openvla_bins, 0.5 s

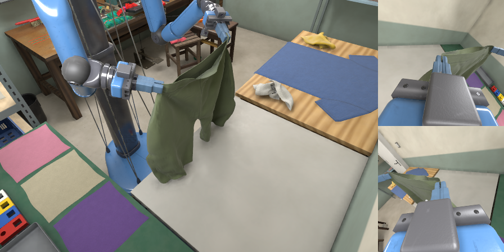R -85 -110 694, 97 17 14, -7 83 -55, 3. L 132 -317 884, 27 84 -47, -94 12 -32, 3. Base. Camera 1047, -3 -69 -72

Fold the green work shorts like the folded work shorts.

158 171 140 136 121 138 0 157 171 140 138 118 131 0 128 128 128
